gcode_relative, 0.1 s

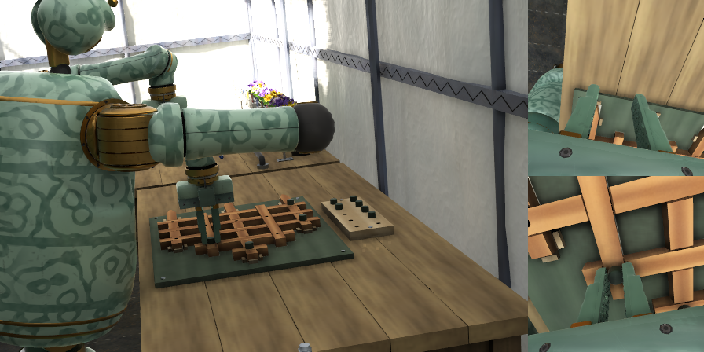R 344 -80 32, 1 0 -100, 86 -52 0, 16. L 521 303 158, 0 0 -100, 85 -53 0, 37. Base. Camera -567 -1386 515, 62 75 -23, 75 -65 -10

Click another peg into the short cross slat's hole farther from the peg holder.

T1 G91 G1 X-0.4 Y-0.2 Z1.6 A0.0 B0.0 C0.0 S0.5
